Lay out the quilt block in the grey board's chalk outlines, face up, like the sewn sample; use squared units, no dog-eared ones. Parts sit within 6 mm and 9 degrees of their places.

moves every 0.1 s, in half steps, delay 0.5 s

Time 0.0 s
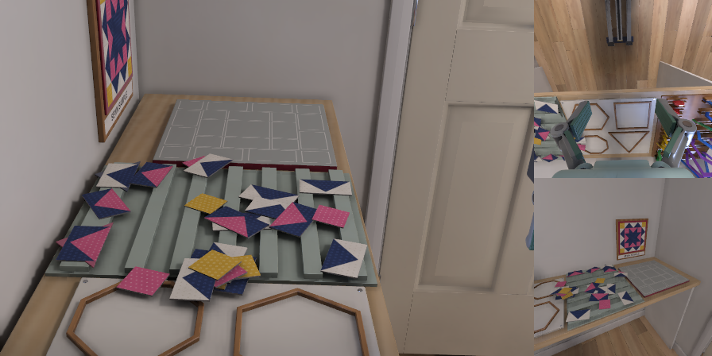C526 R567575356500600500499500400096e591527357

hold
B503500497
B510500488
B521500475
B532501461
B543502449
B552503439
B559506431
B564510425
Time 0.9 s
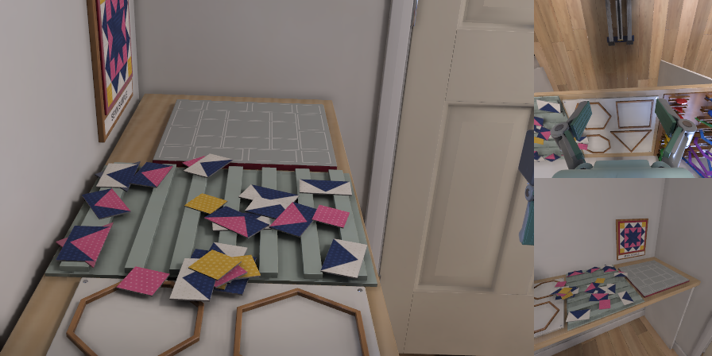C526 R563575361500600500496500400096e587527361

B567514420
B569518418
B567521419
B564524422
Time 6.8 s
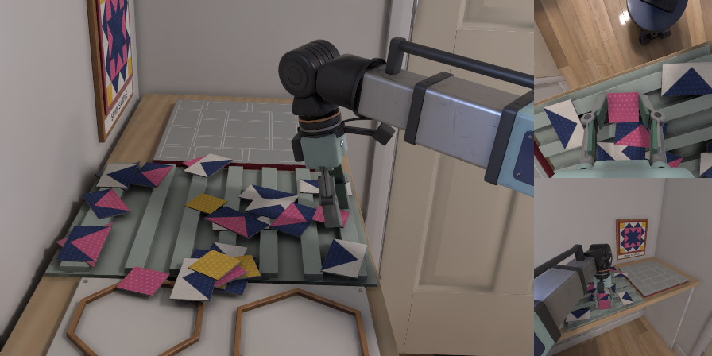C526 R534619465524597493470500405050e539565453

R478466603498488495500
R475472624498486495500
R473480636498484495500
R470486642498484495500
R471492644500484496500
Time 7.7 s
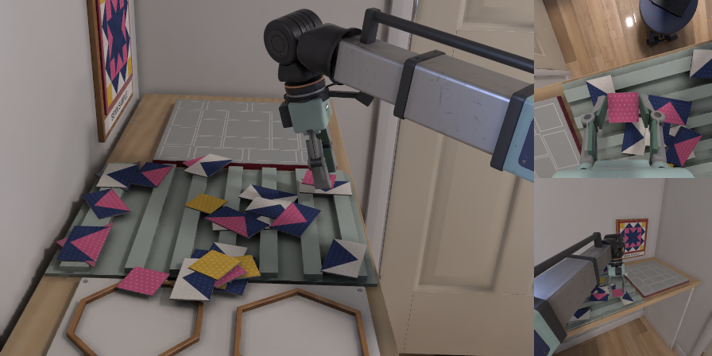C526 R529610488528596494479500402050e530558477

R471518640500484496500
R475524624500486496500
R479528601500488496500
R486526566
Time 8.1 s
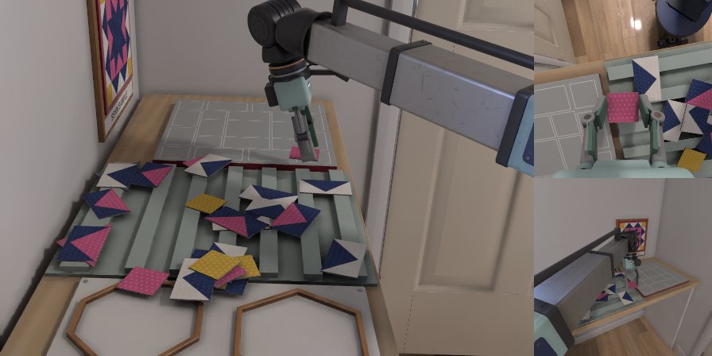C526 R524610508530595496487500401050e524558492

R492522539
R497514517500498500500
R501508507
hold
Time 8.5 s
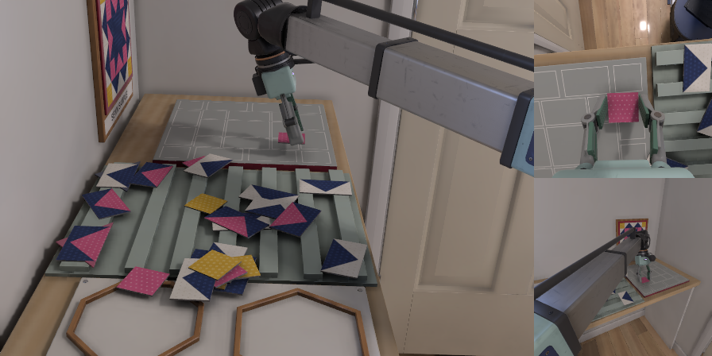C526 R519612531533594498496499400050e516560513

hold
hold
hold
hold
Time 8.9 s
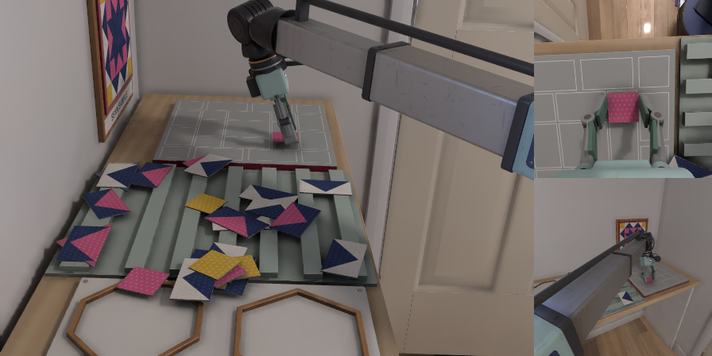C526 R517616539534594499499499400050e513564521

R498506499502500501500
R498512499501500503500
R499516497
R500514500501500503510
R500508500502500501508
R500504500
hold
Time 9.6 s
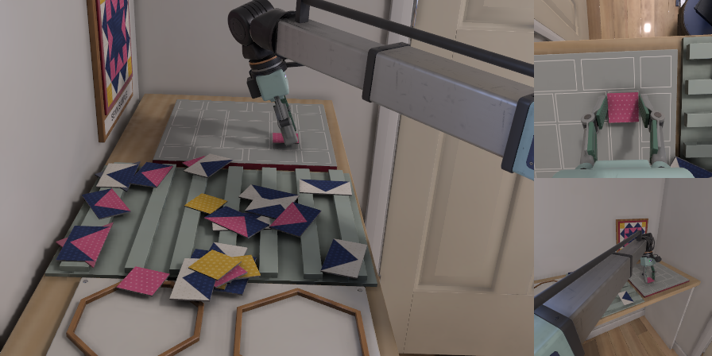C526 R517617539534594500500500400050e514565520

hold
hold
hold
hold
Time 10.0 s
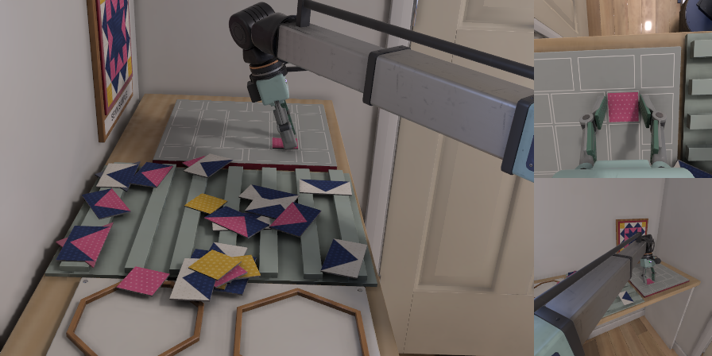C526 R517619539533594500500500400060e514566520

R497486498500496500500
R491472492500490500500
R478462483500480500500
R466462474500472500500
R455466465500462500500
R448472459500456500500
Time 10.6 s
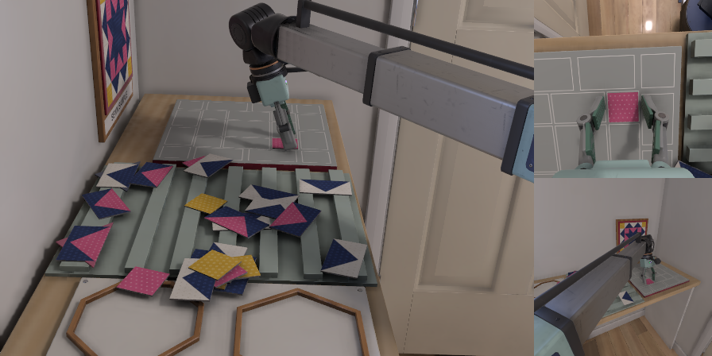C526 R517619539533594500500500400058e514566520

R445478455500450500500
R442484456500450500500
R441488455501448498500
R441492455501450498500
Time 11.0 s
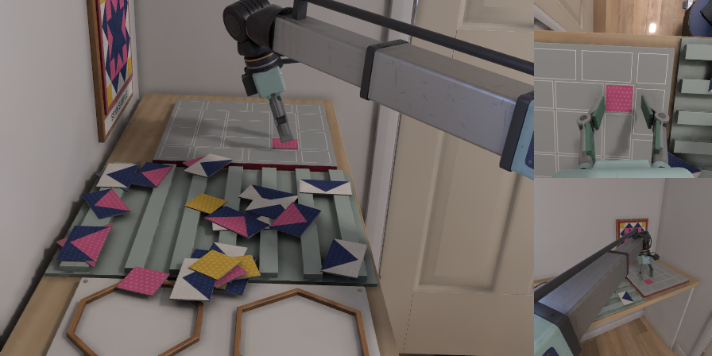C526 R514613537533594504511500401058e512562517

R441496455500450500500
R441498455500450500500
R441502455500450500500
R441504455500448500500
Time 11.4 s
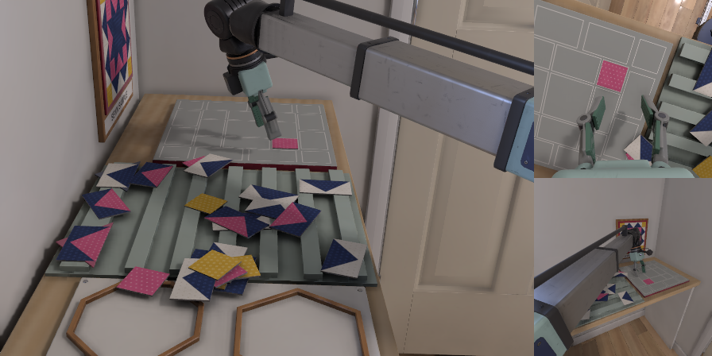C526 R504610529530594514540500408058e504558503

R441508455500448500500
R442512456500450500500
R448516459500456500500
R457520466500464500500
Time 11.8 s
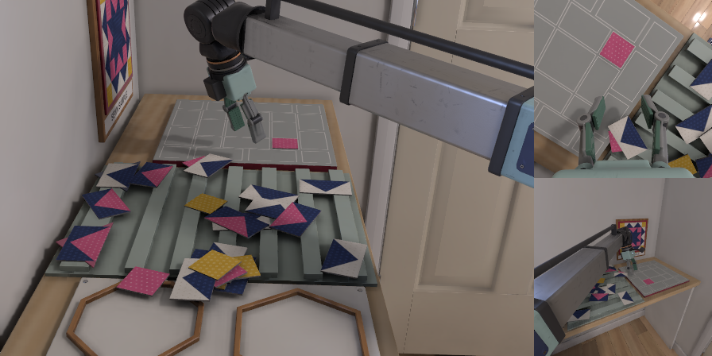C526 R494609521526594522564500423058e498558492

R470520476500474500500
R481520485500484500500
R491514492
hold
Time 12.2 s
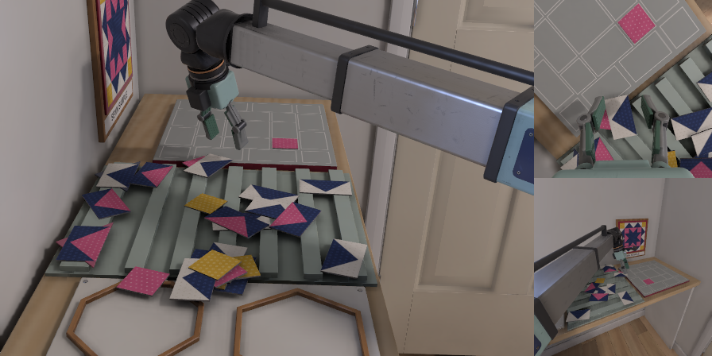C526 R486610515520594528581500441058e495558485

R498504499
hold
hold
hold
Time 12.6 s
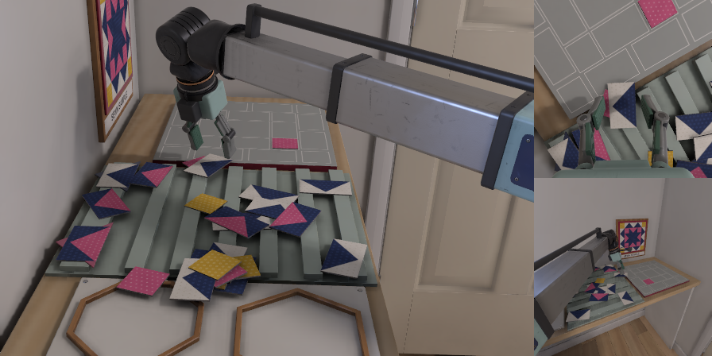C526 R481613511516594530588500453058e492561479

hold
R498508496501498503500
R494516494
R494522494
R496522495
R497518498
R498512499
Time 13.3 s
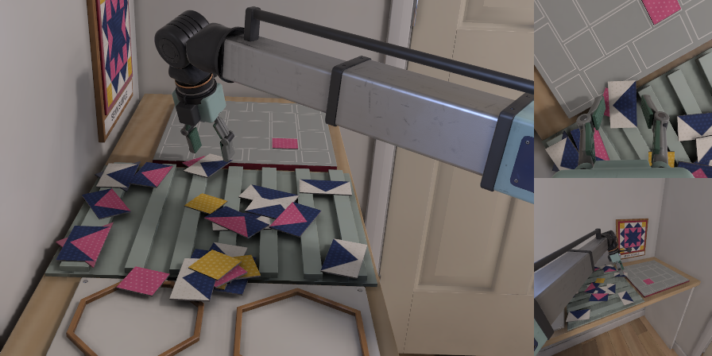C526 R481614511516594530589500454058e492562478

hold
hold
hold
R500500500500500500489
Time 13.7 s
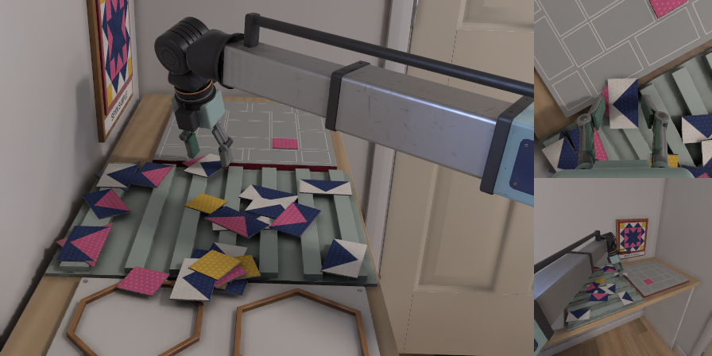C526 R480617510514594531589501455058e492565477

hold
hold
hold
hold
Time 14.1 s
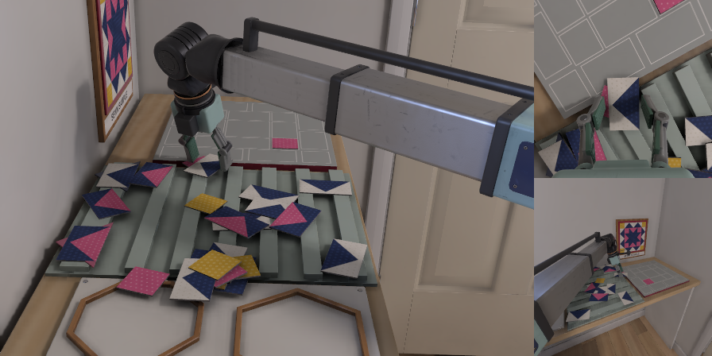C526 R480619510514594531589501455058e492566477

R502502501500500500496
hold
hold
R499488506
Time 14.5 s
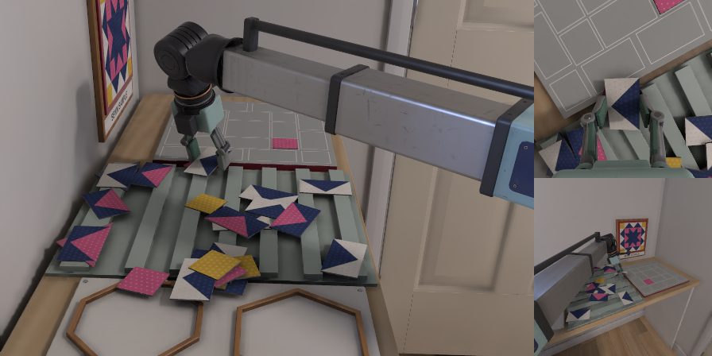C526 R480619510514594531589501455050e492566477

R496474519500496500500
R489462544500490500500
R480458571500484500500
R472464602500478500500
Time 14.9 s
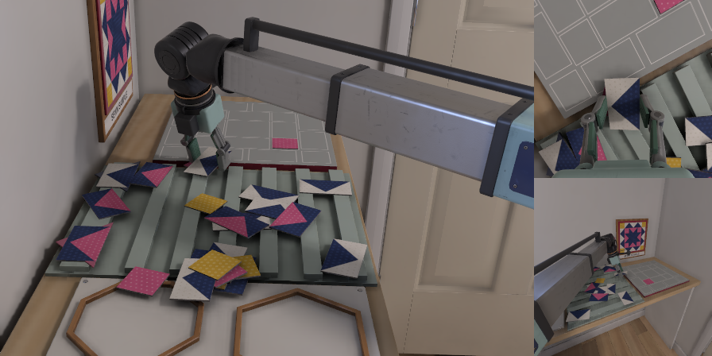C526 R480619510514594531589502455050e492566477

R467470624501474498500
R466480637501470498500
R463488642500468500500
R463496642500468500500
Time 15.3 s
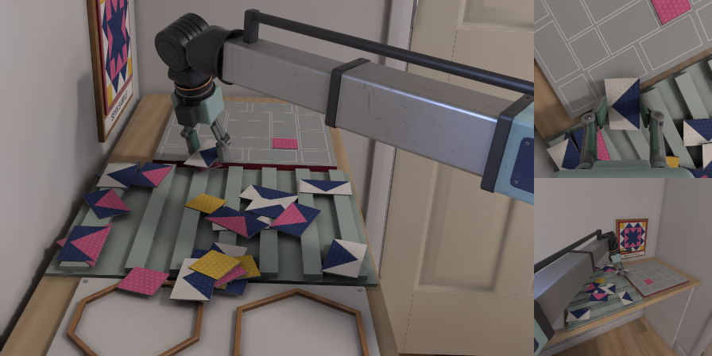C526 R479614515513594531591501458050e491562482

R463502642500468500500
R463508642500470500500
R463516638500470500500
R468524622500474500500
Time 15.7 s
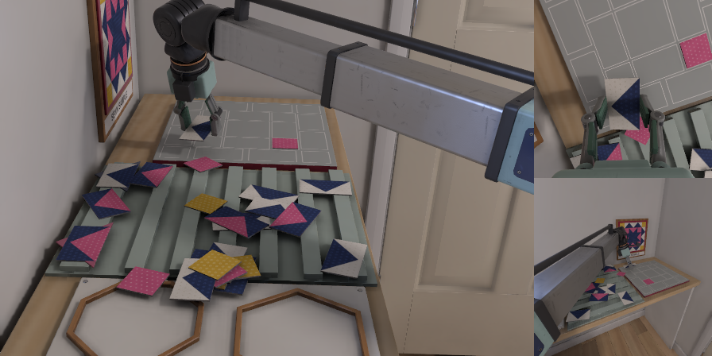C526 R474610532509594533596501471050e488559495

R473528600502478501500
R483528566502484501500
R490522538
R496516516
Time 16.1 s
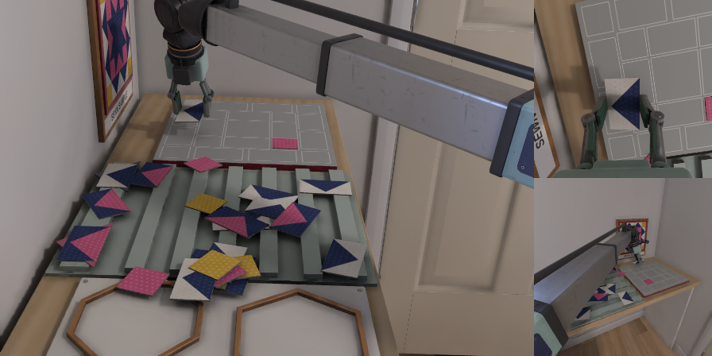C526 R466611558503594533599500490050e483559522

hold
hold
hold
hold
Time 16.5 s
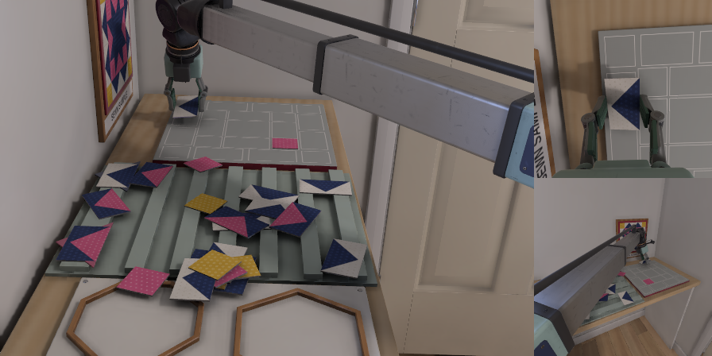C526 R463615571499594534600501500050e480563534

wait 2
R500502500488500505500
R501504503479502509500
R501504503472502514500
R501506503472502514500
R499506502477502512500
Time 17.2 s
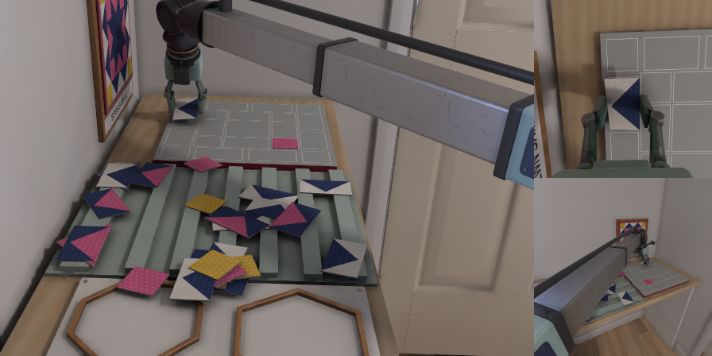C526 R463616572499594534600501501050e480564535

R500506500484502507500
R502506501
R502506501
hold
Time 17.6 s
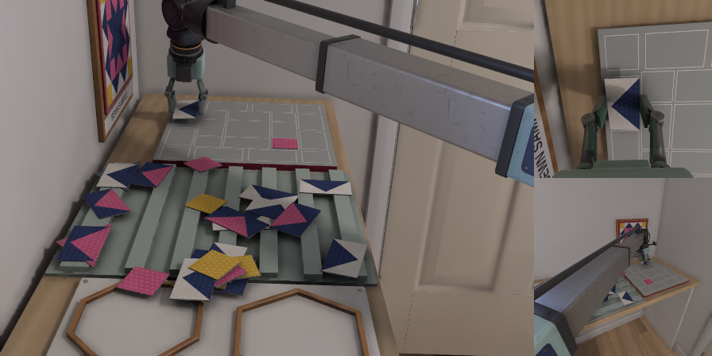C526 R463617572494597522600506499050e483563541

R500504500500500500510
R500502500500500500508
hold
hold
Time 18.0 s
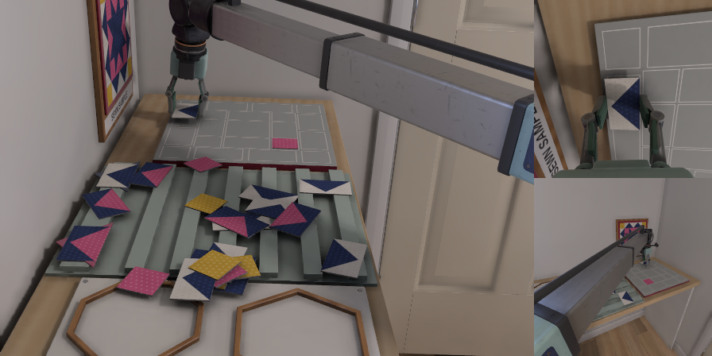C526 R463618572491598515600509498050e484563545

hold
hold
hold
hold
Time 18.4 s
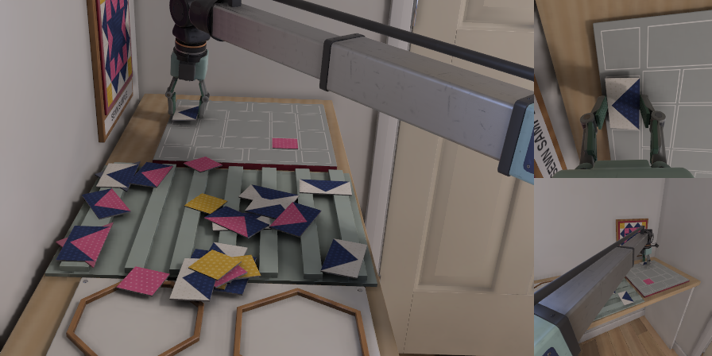C526 R463618572491598515600509498059e484563545

R506488494500504500500
R513478485500508500500
R528468467503518499500
R542466450504526498500
R555470435505536496500
R567476423505544496500
R573482417505548496500
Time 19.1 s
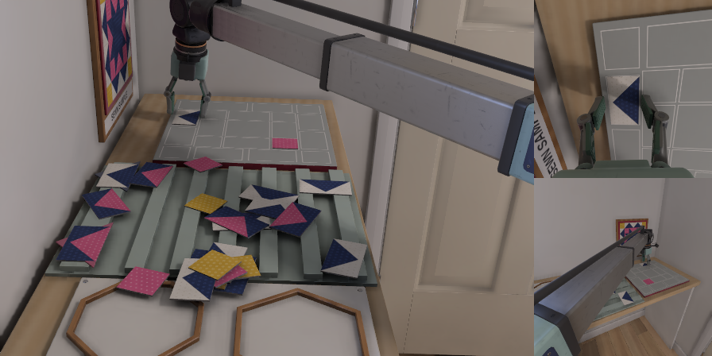C526 R463617572491598515600509496058e485562544

R573484415505550496500
R572486414506548494500
R572490414506548494500
R573492413504548493500
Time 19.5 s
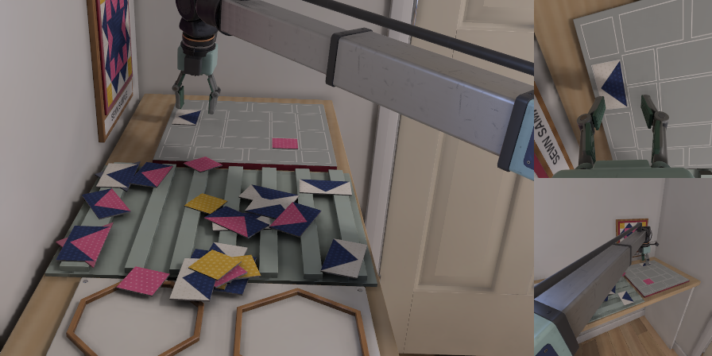C526 R470613564495598518598508483058e488559537

R574494414503550495500
R574494414501550494500
R573496415501550494500
R573498415502548492500
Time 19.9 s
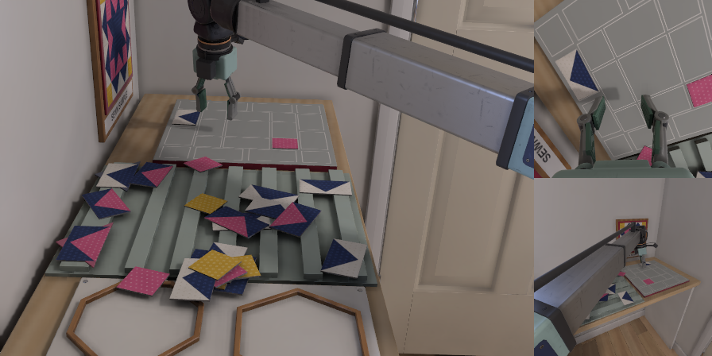C526 R482610551503598522590507457058e496557522

R574500414502548492500
R574502414502548492500
R574502414499548493500
R574504414499550493500
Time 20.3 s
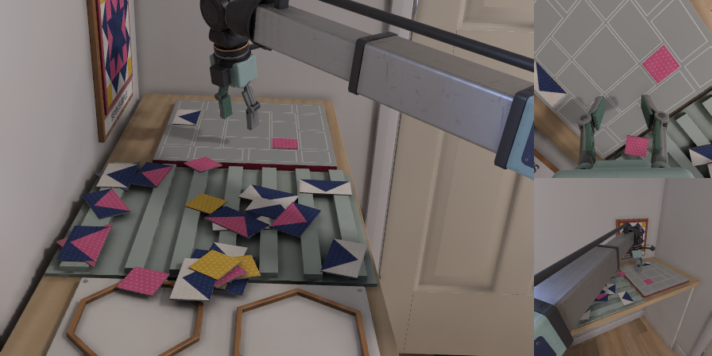C526 R495609536513597521573505432058e505556506

R573504413499550493500
R573506413499550493500
R573508413498548492500
R573510413497548494500
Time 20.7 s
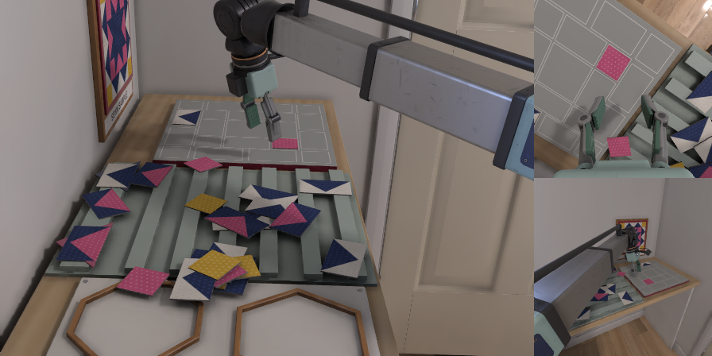C526 R507609522522596518552504415058e513557494

R572512414497548494500
R564516424498542495500
R554518437498536495500
R537518455498526496500
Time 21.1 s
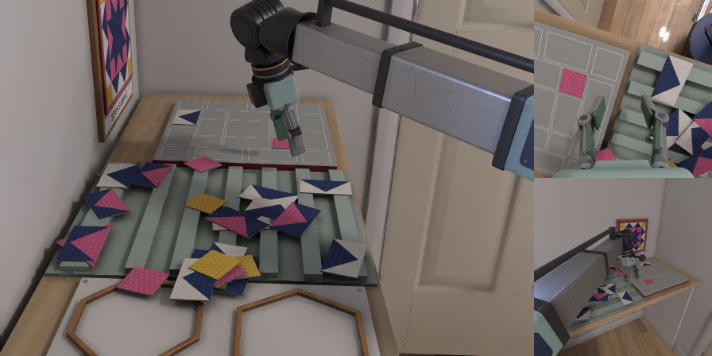C526 R519610508529595511527503404058e521558485

R523514472
R512510486498508499500
hold
R501504498
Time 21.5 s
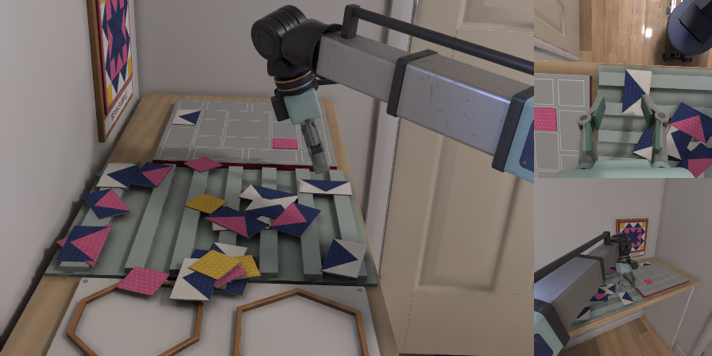C526 R529612497533594503505501400058e527560478

hold
hold
hold
hold
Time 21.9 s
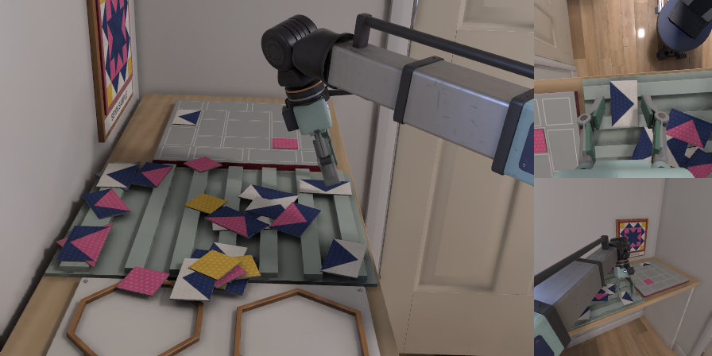C526 R533614492535594499496500400058e531562475

R500508500
R501518498
R501524498
R501524498
R500518500
R500512500
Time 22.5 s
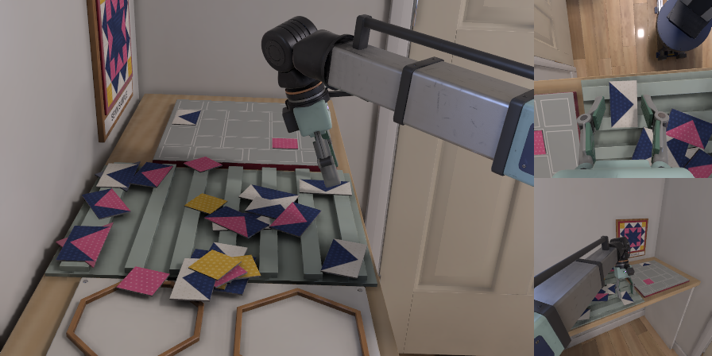C526 R533614492535594499496500400058e531563475

hold
R500504500
hold
hold
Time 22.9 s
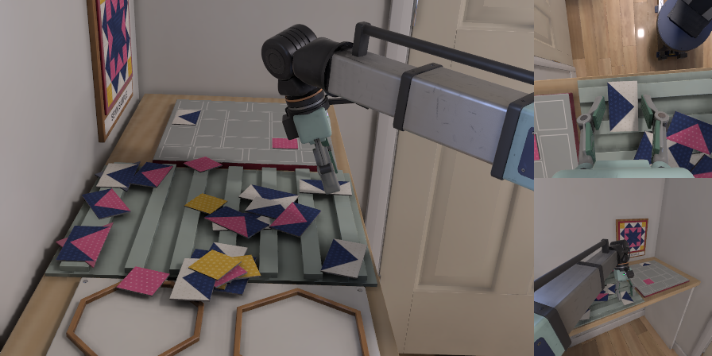C526 R533618492535594499496500400058e531566475

hold
R500500500500500500489
hold
hold
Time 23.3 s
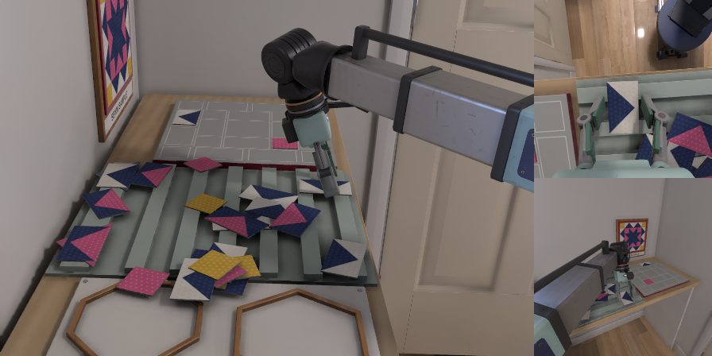C526 R533619492535594499496500400058e531567475

hold
hold
R500500500500500500496
hold
hold
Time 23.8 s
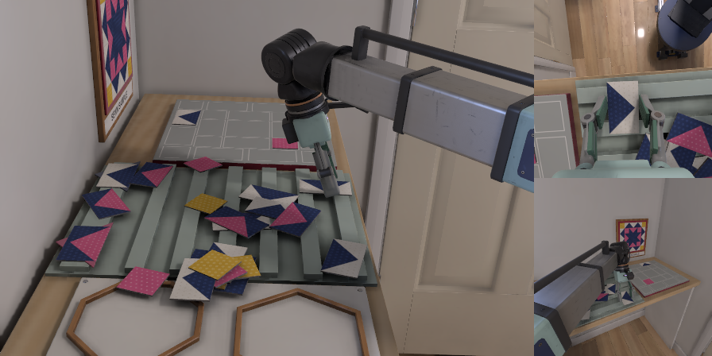C526 R533619492535594499496500400050e531567475

R495486504
R487474511
R468462523
R446458538
R423462555500498500500
R405470566
R396480574500496500500
R392486577
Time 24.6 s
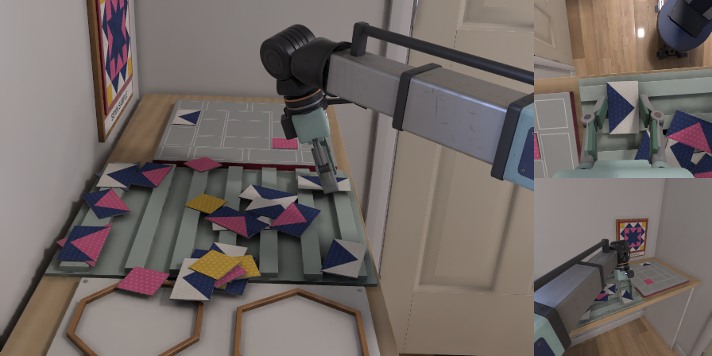C526 R532616493535594499496500400050e530564476

R391494578
R391500578500498500500
R391510578
R394516578500496500500
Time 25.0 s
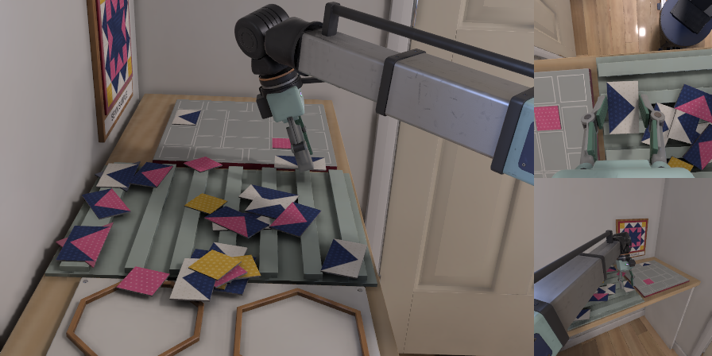C526 R518611502535594499497500400050e516559486

R407524567
R424528553
R450528536
R470524520
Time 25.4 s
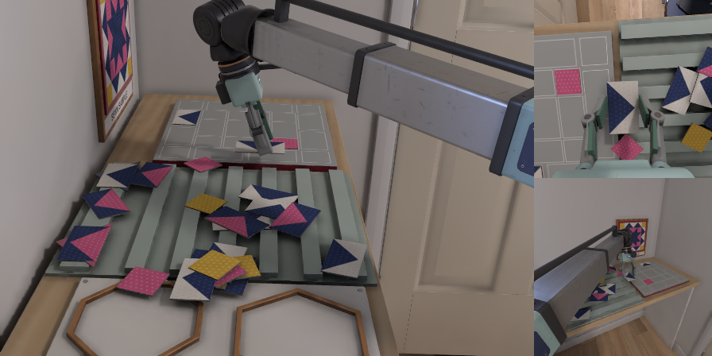C526 R500610515535594499498500400050e499559498

R488516509
hold
hold
R500502500
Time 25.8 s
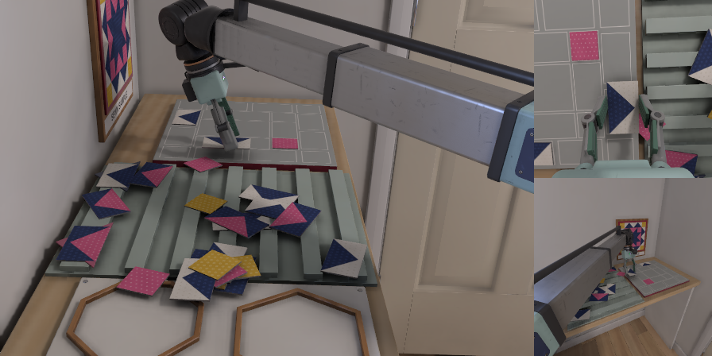C526 R487614524535594500499500400050e485562507

hold
hold
hold
R507488499
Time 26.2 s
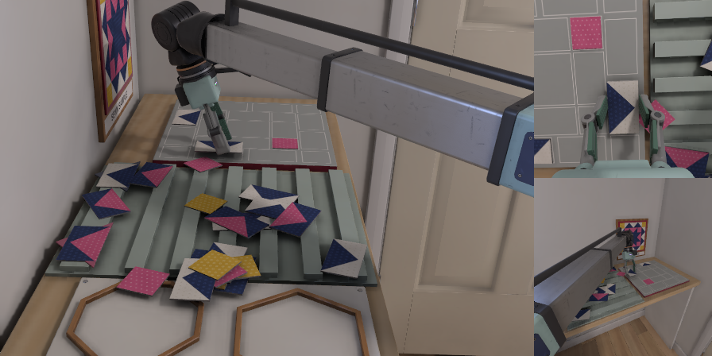C526 R485616525535594500500500400050e484564508

R516476500
R542466499
R567466499
R595476499
R611492499499500502500
R607510499
R587522497
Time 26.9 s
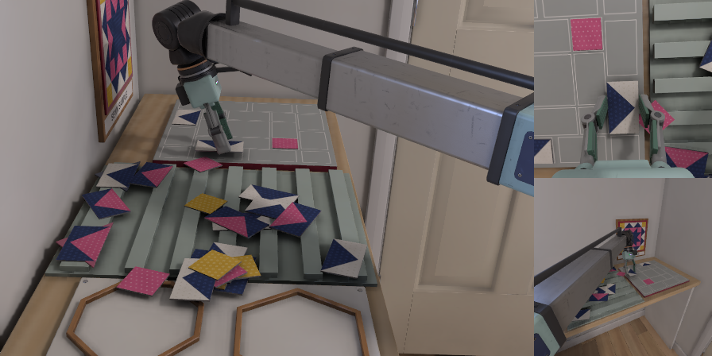C526 R486615525535594500499500400050e485563508

R557526498
R531524499
R513518501
hold
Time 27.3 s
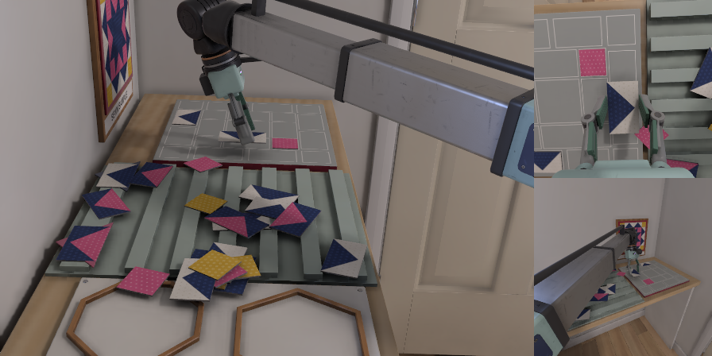C526 R501611525534594500500500400050e501559508

hold
hold
hold
hold
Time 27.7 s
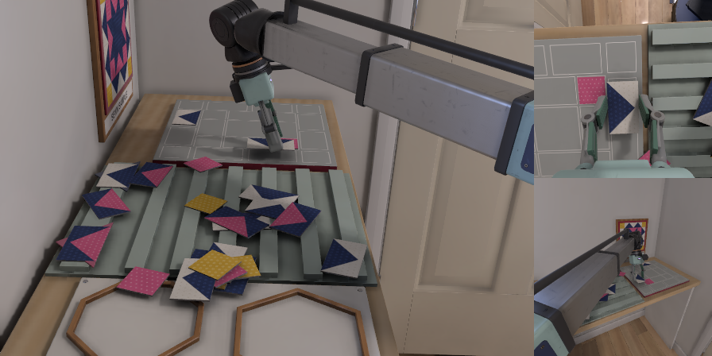C526 R510614525534594499500499400050e508562507

hold
R500506500
R500512500
R500516500500498500500
R500514500500498500510
R501508498500498500508
R501504498500500500500
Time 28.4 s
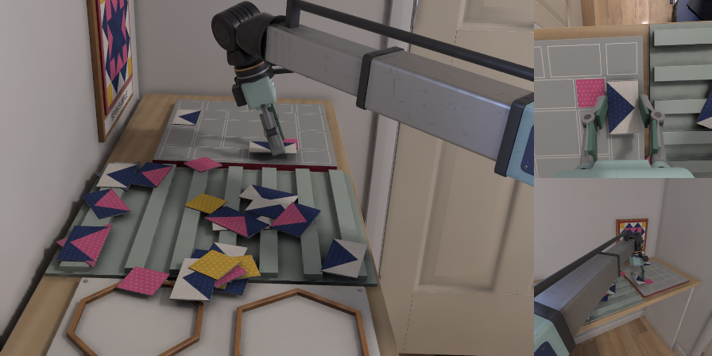C526 R511616525534594499500500400050e509563507

hold
hold
hold
R494486499500498500500
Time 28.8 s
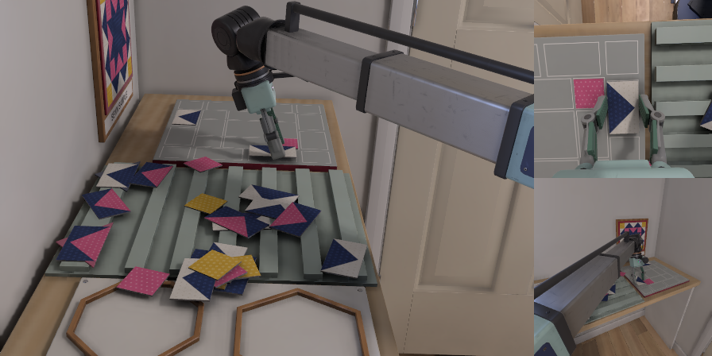C526 R511618525534594500500500400052e509565507

R489472496500494500500
R475460491500484500500
R461458484500474500500
R446464478502464501500
R436472475501458503500
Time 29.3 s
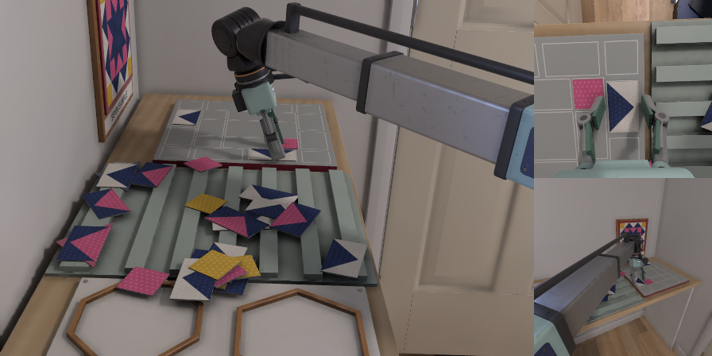C526 R511618525534594500500500400058e509565507

R431482475501454503500
R428488473501454503500
R428496473502452501500
R428500473502452501500
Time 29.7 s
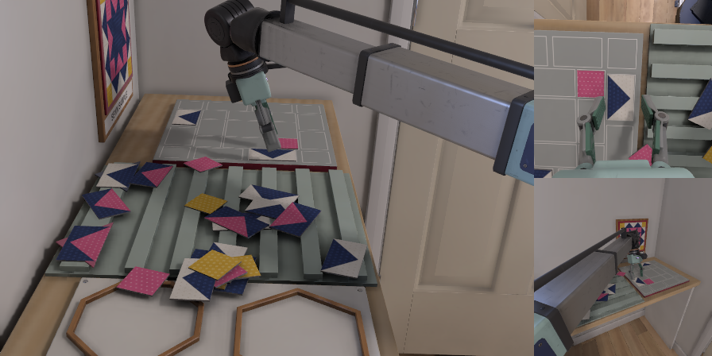C526 R506612523534594504512500401058e504560503

R428508473499452502500
R428514473499454502500
R435520477499460502500
R447524479501466503500
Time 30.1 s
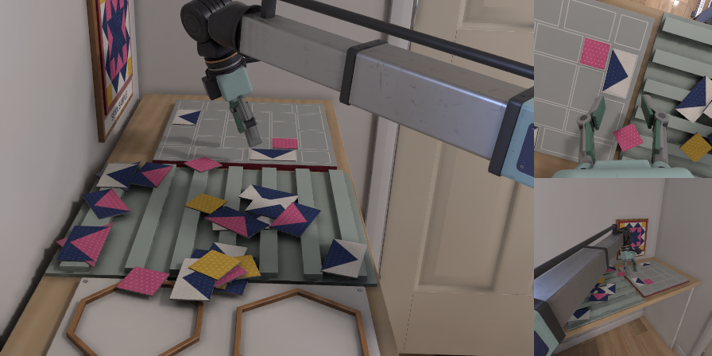C526 R494609518531594512537500407058e496557495

R464524486501476503500
R479522493
R489516496500492500500
hold
